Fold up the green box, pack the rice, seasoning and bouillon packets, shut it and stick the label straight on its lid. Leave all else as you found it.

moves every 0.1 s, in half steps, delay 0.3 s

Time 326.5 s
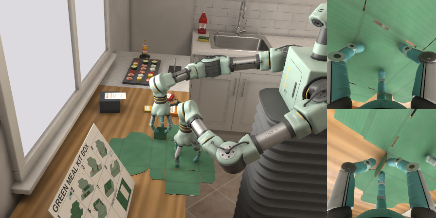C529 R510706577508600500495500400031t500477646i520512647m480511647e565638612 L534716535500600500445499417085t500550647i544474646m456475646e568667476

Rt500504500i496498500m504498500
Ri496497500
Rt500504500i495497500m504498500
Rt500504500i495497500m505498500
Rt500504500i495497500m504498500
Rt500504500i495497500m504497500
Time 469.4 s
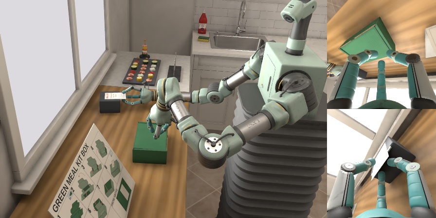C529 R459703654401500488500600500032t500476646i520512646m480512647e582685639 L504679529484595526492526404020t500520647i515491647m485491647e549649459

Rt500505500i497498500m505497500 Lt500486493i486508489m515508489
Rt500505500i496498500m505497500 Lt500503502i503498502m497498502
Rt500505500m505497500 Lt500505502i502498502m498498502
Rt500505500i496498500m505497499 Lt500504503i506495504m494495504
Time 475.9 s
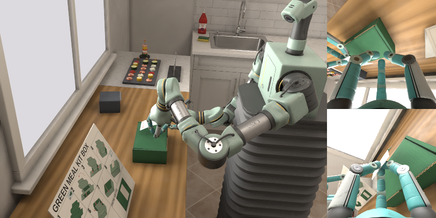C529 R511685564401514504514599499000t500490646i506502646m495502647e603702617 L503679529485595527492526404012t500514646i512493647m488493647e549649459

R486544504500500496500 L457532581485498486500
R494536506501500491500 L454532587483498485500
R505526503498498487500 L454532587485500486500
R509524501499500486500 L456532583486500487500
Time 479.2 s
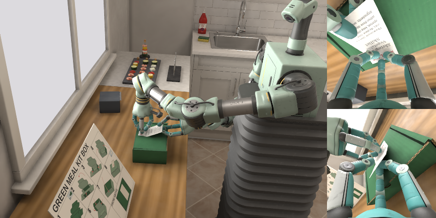C529 R510698564404529504529596499010t500474647i507500645m495500646e605703616 L488699565500600508496508400011t500513646i512493647m488493646e539645513

R579486504500500496500i504505500m494506500 L506508497t500507504
R565480536501500494500i501502500m500501500 L524508495
R542474575501500494500i499500500m502499500 L544510496
R522468605501500494500m503498500 L561510494
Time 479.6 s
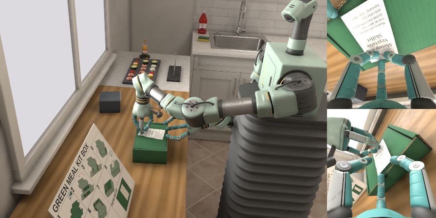C529 R519697564405529504529596499050t500467647i529515647m470516647e611705616 L488699565500600508496508400012t500514646i512493647m488493646e539644513

R517466614500500493500 L567512497
R516466616500500493500 L569512496e512538460
R515468609500500493500 L571512497
R509476575 L572512496
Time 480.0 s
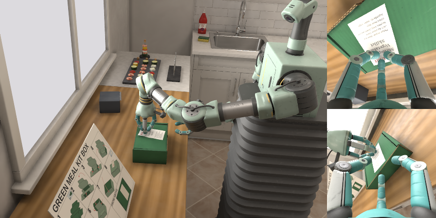C529 R528693574406533503533594499052t500467647i529517646m470517646e619705623 L492698565500600508496508400012t500514647i512493647m488493646e540647508

L568510495t500508502
L550510494
R501498498 L529506494t500507502
L512484495
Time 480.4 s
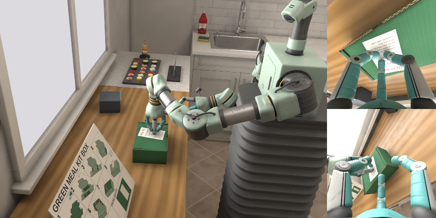C529 R530688592407537503537593499051t500467647i529517646m471517646e622702639 L503699565499600508496508400012t500514647i512493647m488493646e541652501

L505462491501498498500
L499446462505500503500
L495444430510500511500t500496499e502488420
L491450404514500513500t500494498e513502399
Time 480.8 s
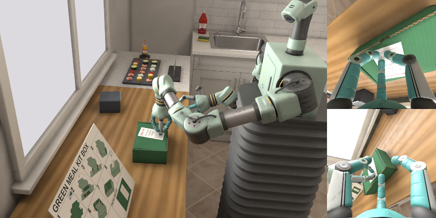C529 R530688593407537503537593499051t500467647i529517646m471517646e622701639 L509699565500600509496509400013t500516647i512493647m488493646e541653498

L491452397515500514500t500494498
L489454396515502514500
L489454396515502514500
L490454399515502514500
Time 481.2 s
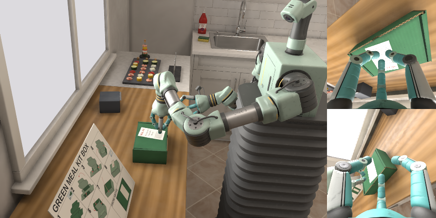C529 R530688594407537503537593499051t500467647i529517646m471517646e622701640 L508690556496599513496513401014t500517648i512493647m488493646e541650487

L490456406514502513500e537502413
L494468434e526504443
L499482467504500505500
hold
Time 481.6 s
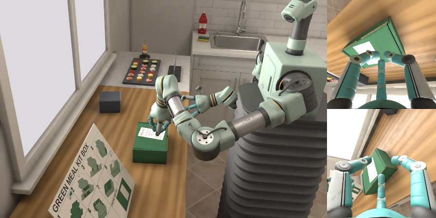C529 R530688593407537503537593499051t500467647i529517646m471517646e622701640 L505683538488597523494522403012t500514647i512493647m488493646e545650468

hold
hold
L502498501
hold
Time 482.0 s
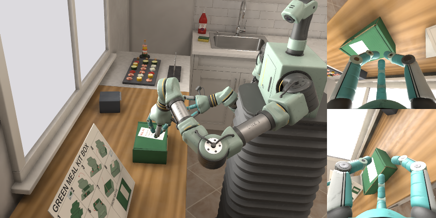C529 R530688593407537503537593499051t500467647i529517646m471517646e622701639 L504679529484595527492526404012t500514647i512493647m488493646e549650460

L504508521494500494500
L508528558485500486500
L511546597478498478500
L514556615473498475500
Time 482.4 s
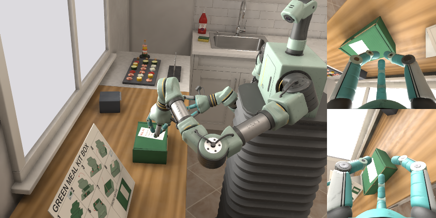C529 R530688593407537503537593499051t500467647i529517646m471517646e622701639 L503679530484595526492526404012t500514647i512493647m488493646e549650460

L513560616475498479500e465500639
L513566609485498486500
L511566585
L509560547498500499500
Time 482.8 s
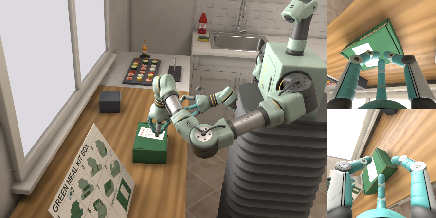C529 R530688593407537503537593499051t500467647i529517646m471517646e622701639 L505686542495599516495516401012t500514647i512493647m488493646e542647475

L506542517499496502500
L506520510500486500500
L506508513502476501500
L508506521503472499500
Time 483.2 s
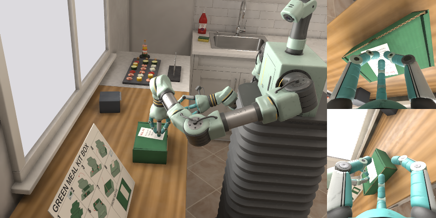C529 R530688594407537503537593499051t500467647i529517646m471517646e622701640 L507697558501600509497509400012t500514647i512493647m488493646e541652493

L508506521502476501500
L507506516501486498500t500502501
hold
hold
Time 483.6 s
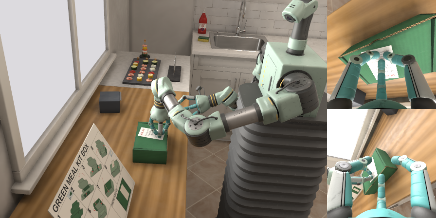C529 R531688593407537503537593499051t500467647i529517646m471517646e622701640 L507699559499600508507508401011t500513646i512493647m488493646e541653494

hold
L505482499t500512501i508495500m492496500
L505456491502500501500t500522501i515491500m486492500
L498436455508506507500t500524500e496478444
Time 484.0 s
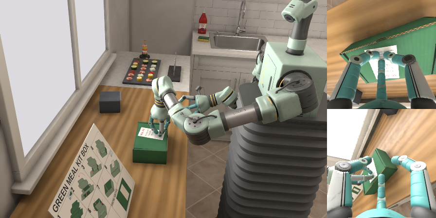C529 R530688593407537503537593499051t500467647i529517646m471517646e622701640 L507699561499600508514508401011t500513646i512493647m488493646e541652496

L493432413513514514500t500509500e507488400
L491438381518520517500t500499500e524504372
L490438371518522520500t500495500e533504369
L489440373518520520500e542508376
